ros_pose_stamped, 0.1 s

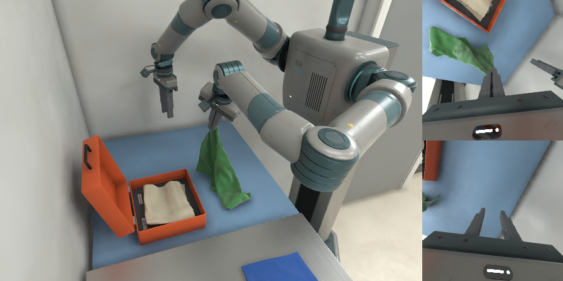R 513 -378 168, 0 0 -100, 5 -100 0, 44. L 460 -88 242, -9 -46 -88, 48 -80 36, 3. Base. Camera 883 617 749, -42 -71 -57, -87 50 2
right_pose: {position: {x: 0.5125, y: -0.3776, z: 0.1682}, orientation: {x: 1.000, y: 0.024, z: -0.001, w: 0.001}}
right_gripper: {position: 0.0435}
left_pose: {position: {x: 0.4598, y: -0.0883, z: 0.2419}, orientation: {x: 0.942, y: 0.233, z: -0.103, w: 0.219}}
left_gripper: {position: 0.0030}
base: {forward: 0.0000, left: 0.0000, turn_left: 0.000}

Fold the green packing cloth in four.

right_pose: {position: {x: 0.5126, y: -0.3779, z: 0.1680}, orientation: {x: 1.000, y: 0.024, z: -0.001, w: 0.001}}
left_pose: {position: {x: 0.4483, y: -0.1045, z: 0.2244}, orientation: {x: 0.950, y: 0.205, z: -0.096, w: 0.217}}
left_gripper: {position: 0.0000}
base: {forward: 0.0001, left: -0.0001, turn_left: 0.000}
